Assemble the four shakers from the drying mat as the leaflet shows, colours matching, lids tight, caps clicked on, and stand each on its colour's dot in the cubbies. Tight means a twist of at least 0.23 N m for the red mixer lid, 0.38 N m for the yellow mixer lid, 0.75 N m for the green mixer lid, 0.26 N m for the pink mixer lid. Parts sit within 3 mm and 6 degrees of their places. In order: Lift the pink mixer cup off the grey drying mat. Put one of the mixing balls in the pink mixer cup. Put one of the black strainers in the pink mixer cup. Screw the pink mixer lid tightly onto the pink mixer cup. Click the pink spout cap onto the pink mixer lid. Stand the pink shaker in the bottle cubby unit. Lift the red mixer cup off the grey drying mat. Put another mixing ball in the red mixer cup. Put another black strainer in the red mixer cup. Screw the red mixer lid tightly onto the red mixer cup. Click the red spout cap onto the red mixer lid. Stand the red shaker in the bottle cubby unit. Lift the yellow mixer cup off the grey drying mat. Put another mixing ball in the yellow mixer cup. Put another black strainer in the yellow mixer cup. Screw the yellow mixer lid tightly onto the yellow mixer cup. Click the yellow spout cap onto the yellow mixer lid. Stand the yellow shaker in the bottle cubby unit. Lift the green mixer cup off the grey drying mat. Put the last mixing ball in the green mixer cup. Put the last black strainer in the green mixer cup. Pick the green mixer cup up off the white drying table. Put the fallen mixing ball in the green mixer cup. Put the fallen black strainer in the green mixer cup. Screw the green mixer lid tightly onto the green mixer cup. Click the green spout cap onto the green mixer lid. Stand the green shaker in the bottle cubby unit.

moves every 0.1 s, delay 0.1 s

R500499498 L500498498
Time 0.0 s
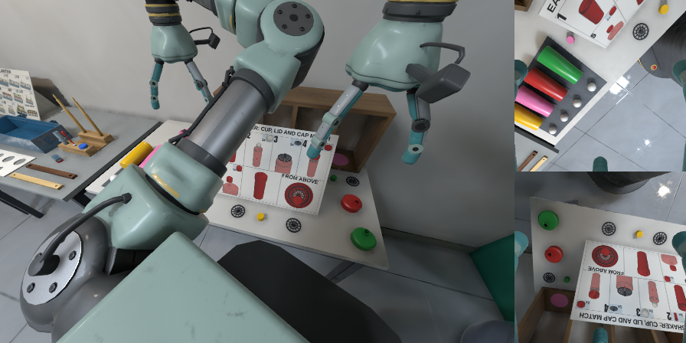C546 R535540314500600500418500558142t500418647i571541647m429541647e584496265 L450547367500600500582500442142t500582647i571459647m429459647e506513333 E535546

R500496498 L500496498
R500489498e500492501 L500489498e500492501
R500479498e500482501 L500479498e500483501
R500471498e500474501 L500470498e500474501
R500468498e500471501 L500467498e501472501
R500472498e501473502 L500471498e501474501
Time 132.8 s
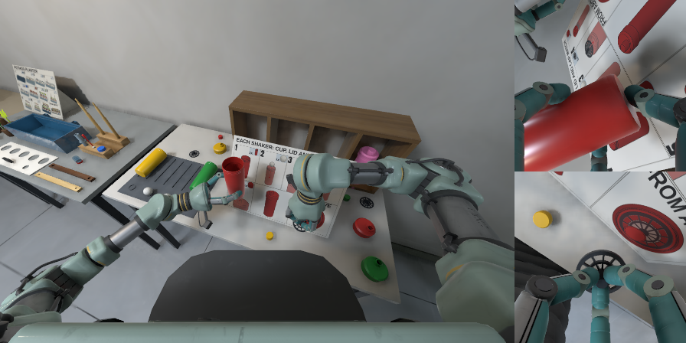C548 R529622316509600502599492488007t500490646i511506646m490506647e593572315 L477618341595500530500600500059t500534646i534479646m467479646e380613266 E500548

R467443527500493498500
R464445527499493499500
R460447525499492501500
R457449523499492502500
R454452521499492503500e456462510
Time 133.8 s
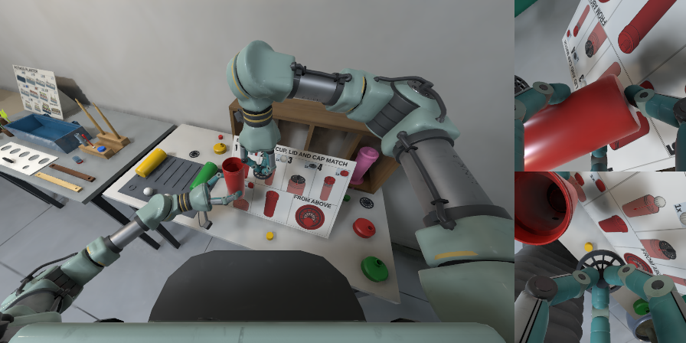C548 R496583336507600501599493509007t500490646i511506646m490506647e561538328 L477618341595500530500600500059t500534646i534479646m467479646e380613266 E500548

R455479513499492507500
R465492509499494505500
R480500505500496504500
R491502502
hold
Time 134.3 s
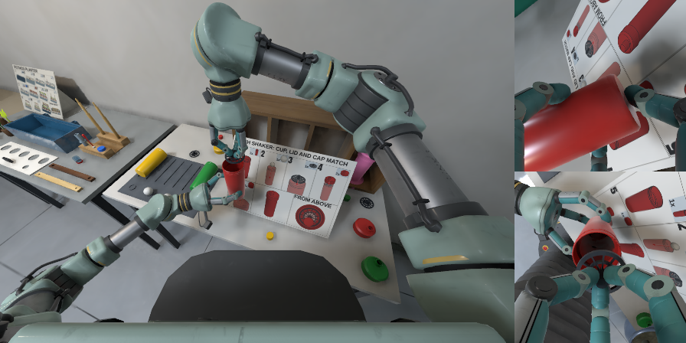C548 R479575341499600499598501519007t500490646i511506646m490506647e545537328 L477618341595500530500600500059t500534646i534479646m467479646e381613266 E500548

hold
hold
hold
R500505498
R499511498
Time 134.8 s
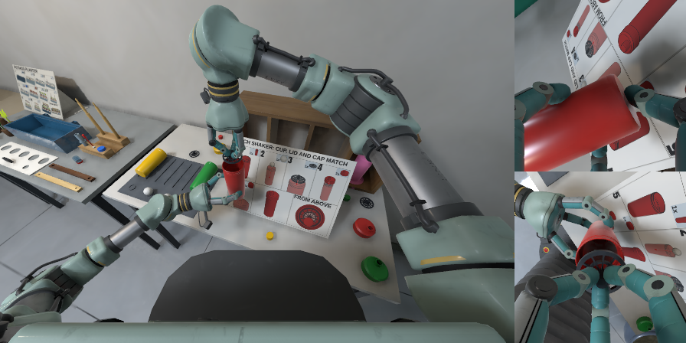C548 R478575341498600500598502519007t500490646i511506646m490506647e545538328 L477618341595500530500600500059t500534646i534479646m467479646e380613266 E500548

R500517498
R500518498
R501518498
R501517498
R501516498
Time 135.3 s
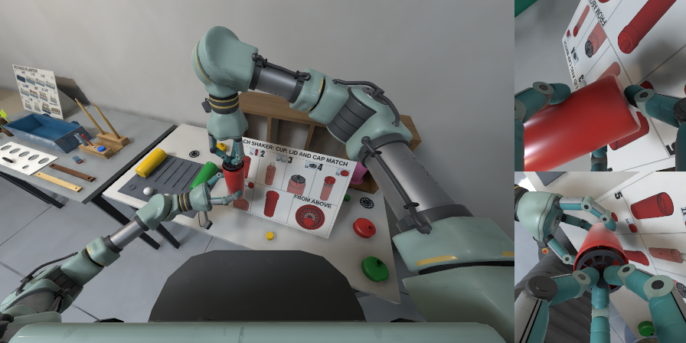C548 R478583341498600500598502519007t500490646i511506646m490506647e545544329 L477618341595500530500600500059t500534646i534479646m467479646e380613266 E500548

R501513499
R501508499
hold
hold
hold
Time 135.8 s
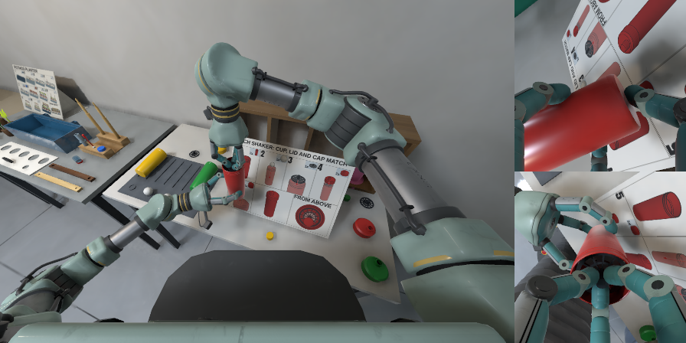C548 R477586341498600500598502519007t500490646i511506646m490506647e545547329 L477618341595500530500600500059t500534646i533478646m467479646e380613266 E500548

Rt500505498i493496496m508496495
Rt500502500i497499499m503498499
Rt500499500i501500500m499500500
Rt500498499i502501500m498501500
Rt500497499i503502499m497502499
Rt500496500i503502500m497502500
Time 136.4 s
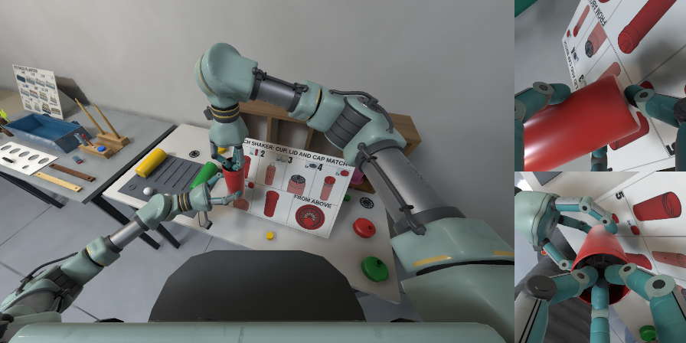C548 R477586341498600500598502519011t500488646i513507647m488507647e545547329 L477618341595500530500600500059t500534646i534479646m467479646e380613266 E500548

Rt500494500i503502500m496502500
hold
hold
Li466510486
R501497498
R501490498
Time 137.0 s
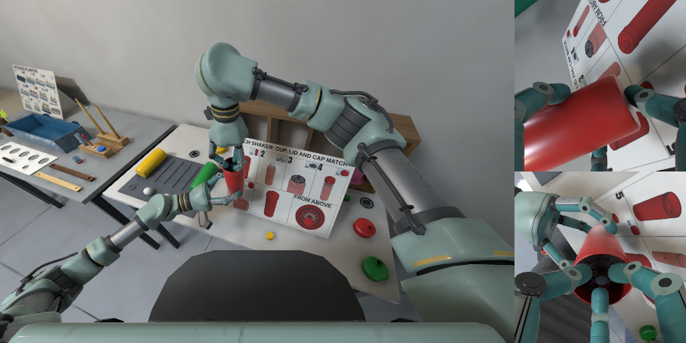C548 R477586341498600500598502519020t500482646i516509646m485509646e545547329 L477618341595500530500600500059t500534646i534479646m467479646e380613266 E500548

R502481498m499501500
R502474499
R502472499
R501479499
hold
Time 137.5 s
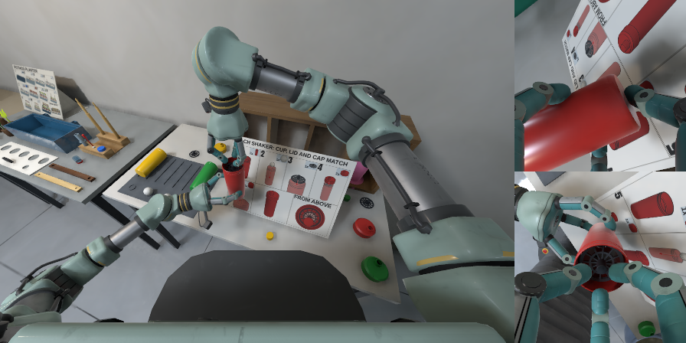C548 R478580341498600500598502519021t500482646i516509646m484509646e545541329 L477618341595500530500600500059t500534646i534479646m467479646e380613266 E500548

hold
hold
hold
R515505488497507499500t500491500i508505500m492504500
R529511477494513497500t500482500i515509500m485508500
R544517467491520496500t500476500i521512500m479512500
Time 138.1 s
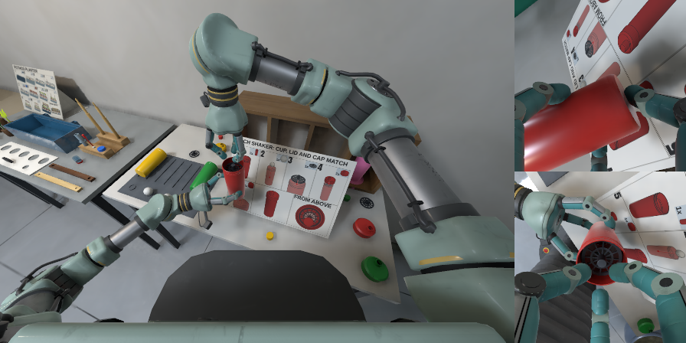C548 R479578340498600499599502517030t500476646i520511646m480511646e548539328 L477618341595500530500600500059t500534646i534479646m467479646e380613266 E500548

R552519461489523495500t500474500i523513500m477514500
R555520459489525494500t500481500i518510500m482511500
R556520458489526493500t500490500m489506500e550505494
R556520458489526492500e552505491
R557521460490526492500e551508489
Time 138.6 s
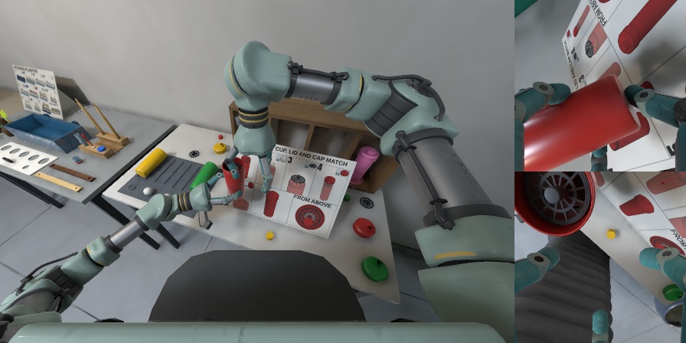C548 R496585326503599487599496489089t500447647i545526647m455526647e564539327 L477618341595500530500600500059t500534646i534479646m467479646e380613266 E500548

R559521462490526491500
R561521465492526491500
R563522470493526491500
R564523474494526491500
R565524480496525491500
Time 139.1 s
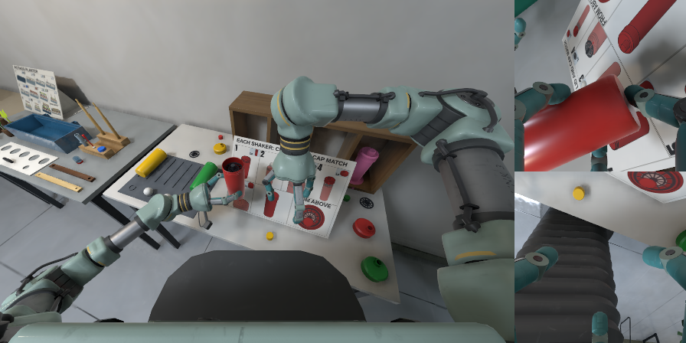C548 R519594312506596473588482456091t500446647i547527647m453527647e586541321 L477618341595500530500600500059t500534646i534479646m467479646e380613266 E500548

R566525486498525491500
R567525493500524491500
R567525498502523491500
R567526504504522492500
R567526508505521493500
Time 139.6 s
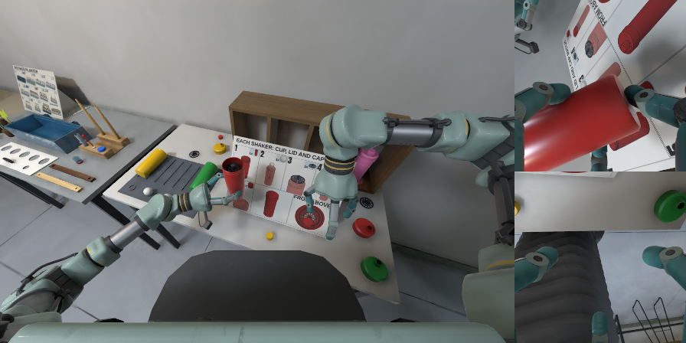C548 R548605307507595468563471428091t500446647i547527647m453527647e613547304 L477618341595500530500600500059t500534646i534479646m467479646e380613266 E500548

R566527512507521494500
R565527515509520495500
R564528518511519496500
R563527520512518497500
R562528522513518499500
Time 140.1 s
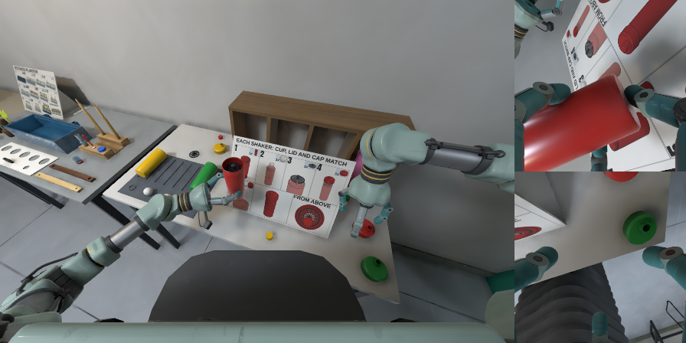C548 R571615312506597475541475412092t500446647i547527647m453527647e626552288 L477618341595500530500600500059t500534646i534479646m467479646e380613266 E500548

R561528523514518500500
R558531524515518501500
R554532523515517501500
R541534520513514501500
R527533515510511501500
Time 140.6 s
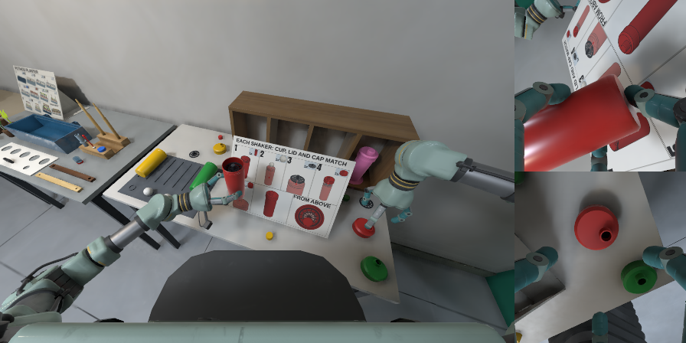C548 R594628322502600491517491402092t500446647i547527647m453527647e634558270 L477618341595500530500600500059t500534646i534479646m467479646e380613266 E500548

R512524509
R505513504504503501500
hold
hold
hold
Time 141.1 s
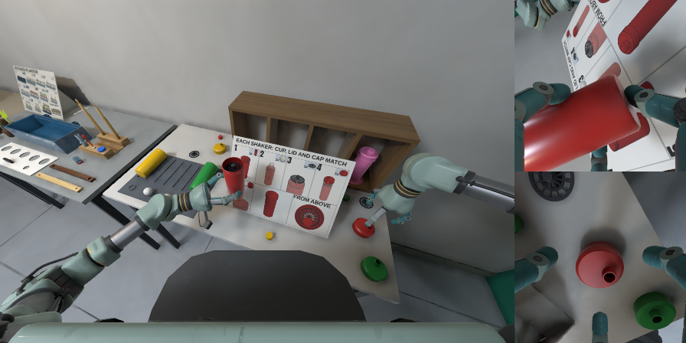C548 R602637326500600500507500400092t500446647i547527647m453527647e635560266 L477619341595500530500600500059t500534646i534479646m467479646e380613266 E500548

hold
hold
R498499499
R497499499
hold
hold
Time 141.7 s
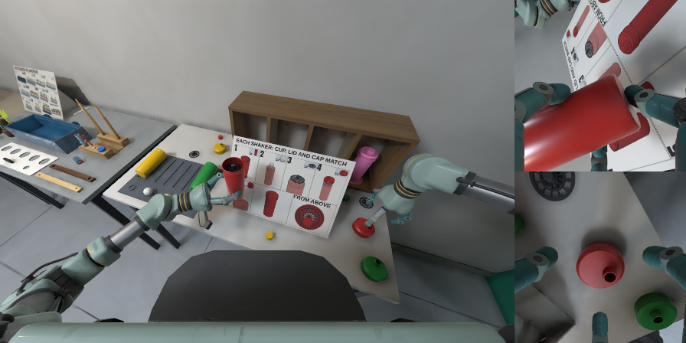C548 R601637326500600501507501400092t500446647i547527647m453527647e635560266 L477618341595500530500600500059t500534646i534479646m467479646e380613266 E500548

hold
R493509495
R487520491
R485531489499500499500
R487536491
R492533495
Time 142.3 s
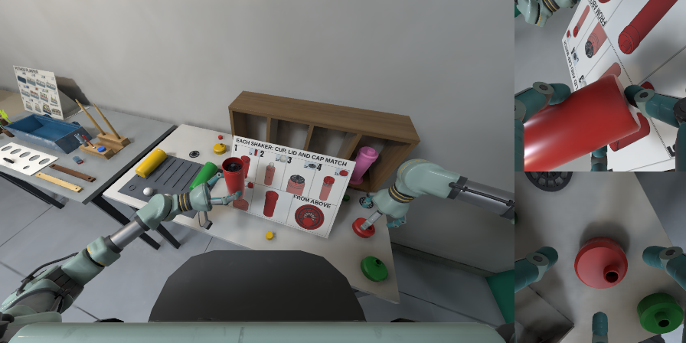C548 R598642324500600500508500400092t500446647i547527647m453527647e635562267 L477618341595500530500600500059t500534646i534479646m467479646e380613266 E500548

R496529497
R499520498
R500514498
hold
hold
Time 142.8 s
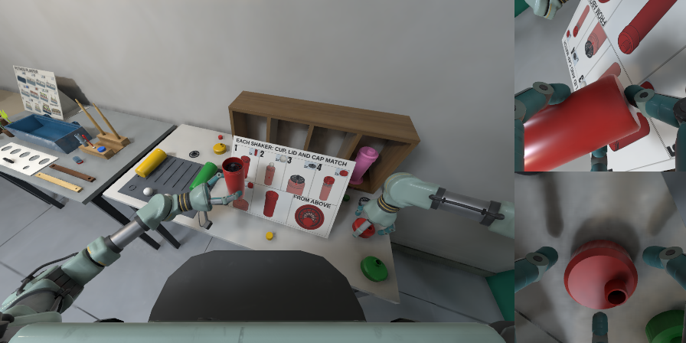C548 R597654323500600500508500400092t500446647i547527647m453527647e633567270 L477618341595500530500600500059t500534646i534479646m467479646e380613266 E500548

hold
hold
Rt500504500i496498500m503498500
Rt500512500i490494500m510495500
Rt500512500i490494500m510494500
Rt500512500i489494500m510494500
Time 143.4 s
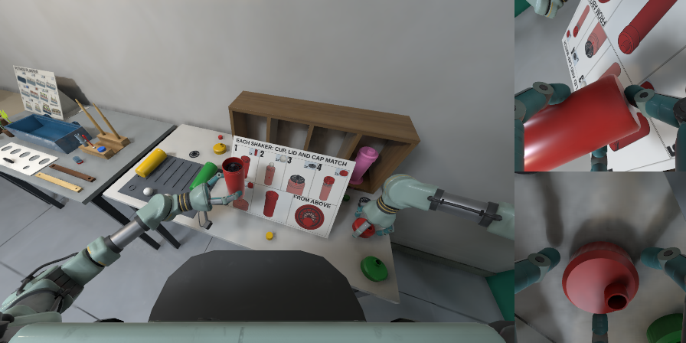C548 R597654323500600500507500400083t500451647i543525647m456525647e633568270 L477618341595500530500600500059t500534646i534479646m467479646e380613266 E500548

Rt500511500i489494500m511494500
Rt500505499i493496499m507496499
Rt500516495i479487493m521488493 Lt500490498
Rt500527490i466480484m534481484
R499497499t500529489i463479482m536480482
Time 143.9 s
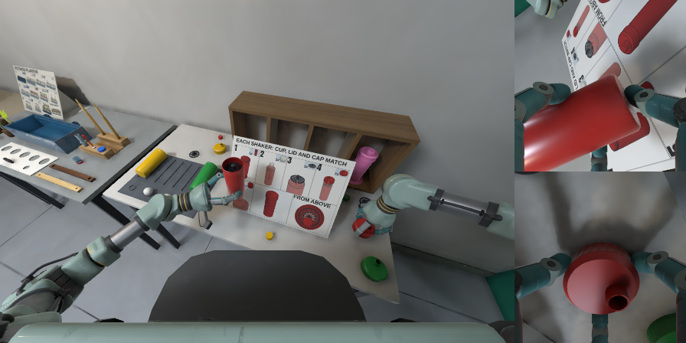C548 R597654323500600500507500400065t500460646i536520647m465520647e633567270 L477618341595500530500600500060t500535646i534479646m467479646e380613266 E500548

R499483499500499500500
R497467498499495500500
R490450493497486499500
R481441488495476498500i464478482
R471438483493468498500
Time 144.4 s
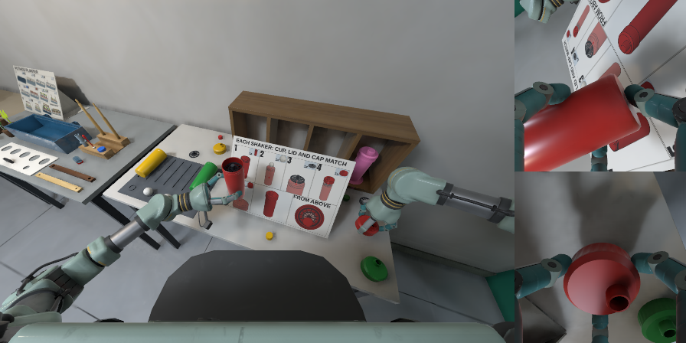C548 R594642321501600497519497402065t500461646i536521647m465520646e634563269 L477618341595500530500600500060t500535646i534479646m467479646e380613266 E500548

R464439481493464498500
R458442479492463499500e492480526 Lt500489497
R455444479492464500500
R453446480492465500500
R451446483493466501500
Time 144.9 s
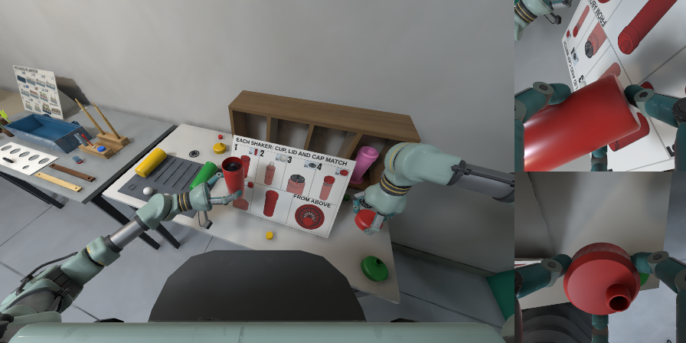C548 R581621315505599491558489419065t500461646i536520647m465520646e632556275 L477618341595500530500600500060t500534646i534479646m467479646e380612266 E500548

R448448487494467501500
R446450493495468502500 L501499499
R444452499495470503500 L511500499500502500500
R442455505496472503500 L524502499500505500500
R441458512497474504500 L537503500500507499500
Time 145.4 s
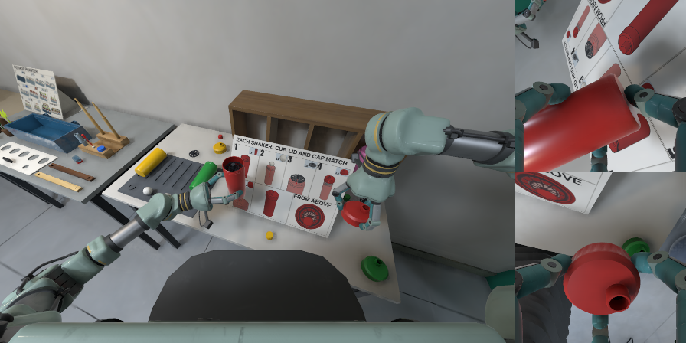C548 R558599312508599486589486456065t500461646i536520647m465520646e619543296 L480618341596500529500600500059t500534646i534479646m467479646e381613268 E500548

R441461517499476504500 L544504500500509499500m534510487
R441464523500477505500 L547505500500509499500
R442467527502478505500 L547504499500509500500e532507528
R442469530503479506500 L541504498500508500500e528504525
R442470531503481506500 L534502498500506500500
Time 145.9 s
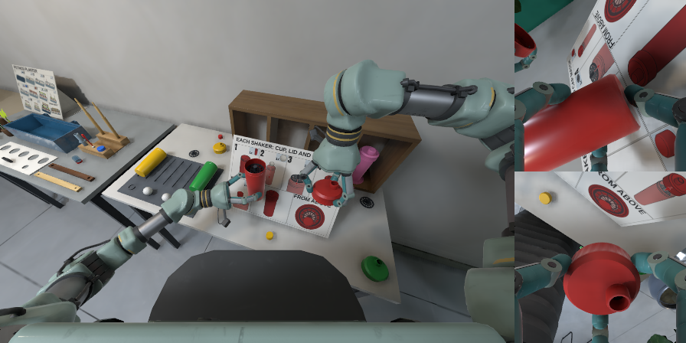C548 R537587320507599488598491484065t500461646i536520647m465520646e603536310 L496620341598499518501600500059t500534646i534479646m467479646e391617275 E500548

R442471532504482505500 L521501498500504500500
R442472533505483505500 L511500499
R442474533506484505500
R444477533507484504500
R453488527506487504500
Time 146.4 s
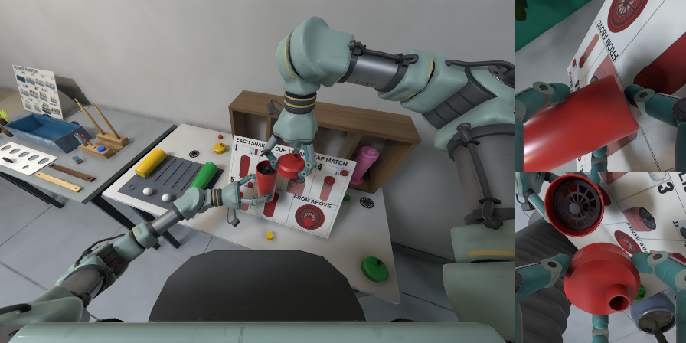C548 R512576335502600496599498510065t500461646i536520647m465520646e578531322 L503621340599499514501600499059t500534646i534479646m467479646e397618280 E500548

R465499521505490503500
R480505512503494502500
hold
hold
hold
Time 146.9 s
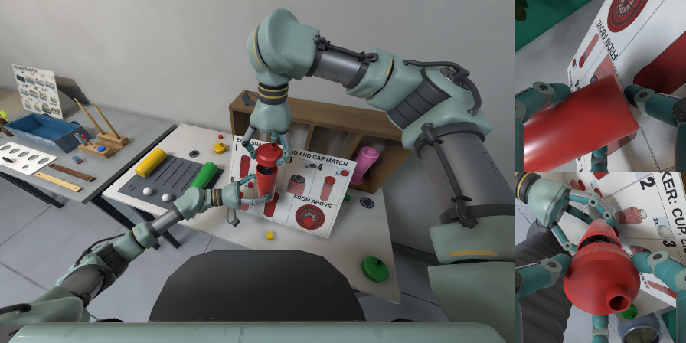C548 R503576341500600500598500519065t500461646i536520647m465520646e570533325 L503621340599499514501600499059t500534646i534479646m467479646e397618280 E500548

L501498498
hold
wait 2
R503499498
hold
hold
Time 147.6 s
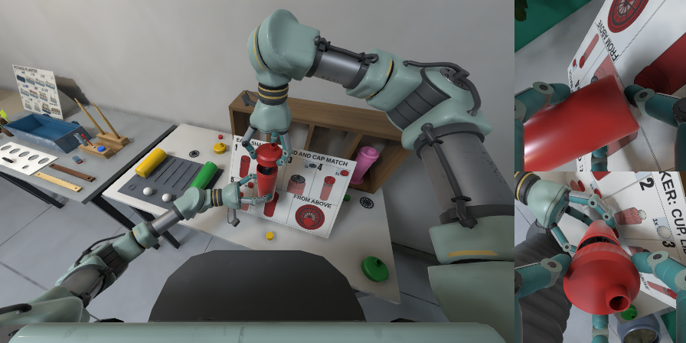C548 R503576341500600500598500519065t500461646i536520647m465520646e570534325 L503621340599499514501600499059t500534646i534479646m467479646e397618280 E500548

hold
R501499499
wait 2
R499509497503500501500
R498518495506500502500
R498524494508500503500
R500522494508500504500
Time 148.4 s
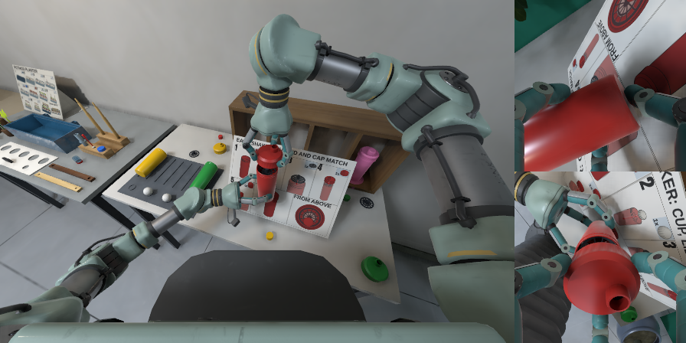C548 R503579340499600502598500519065t500461646i536520647m465520646e571536326 L503621340599499514501600499059t500534646i534479646m467479646e397618280 E500548

R501517496
R502512498m535481483
R499507501
R496504504
R495502505497500498500
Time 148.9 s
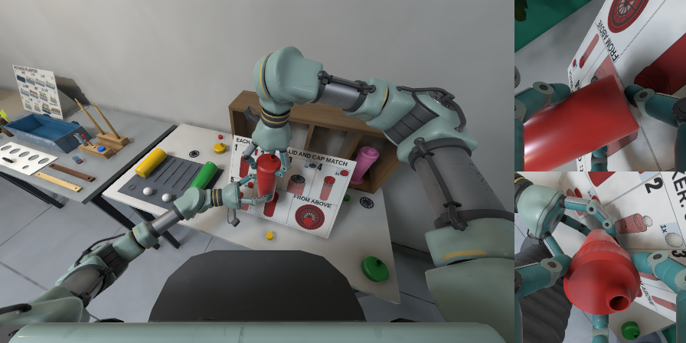C548 R503586340496599509598502519065t500461646i536520647m465520646e573543326 L503621340599499514501600499059t500534646i534479646m467479646e397618280 E500548

R497503504495500496500
R499504501493500495500 Lm534509487
R501505499494500495500 Li467511487
R502505497
R502504497
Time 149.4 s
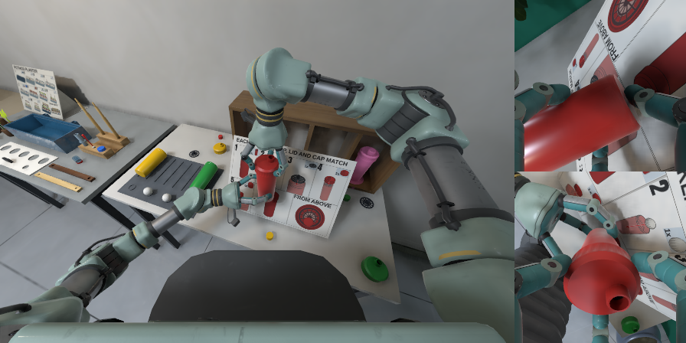C548 R502588341501600502598499519065t500461646i536520647m465521646e569543327 L503621340599499514501600499059t500534646i533478646m466480646e397618280 E500548

R502502497
R501501498500500500500
hold
hold
R501500499500513500500 L501498499501498500500
R501500499501528500500e502494499 L501498499501495500500
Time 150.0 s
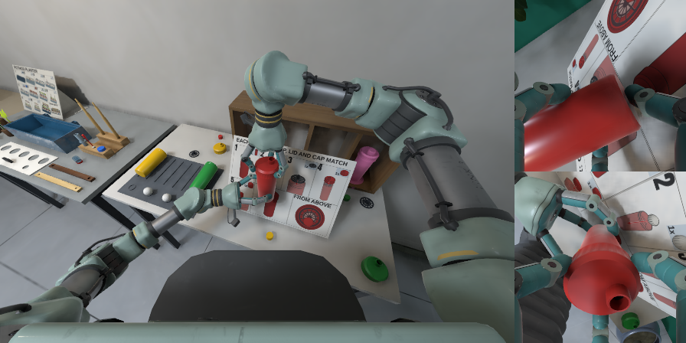C548 R502589340502600501598498519065t500461646i536520647m465520646e569543327 L503621340599499514501600499059t500535647i533479646m466480646e397618280 E500548

R501500499501546501500 L501498498500492500500
R501500498502559501500 L501498498500490500500
R501500498502568501500 L501498497500489500500
R501500499502571501500i463480481m534480484 L501498497500488500500
R501500499501572501500 L501498497500488500500
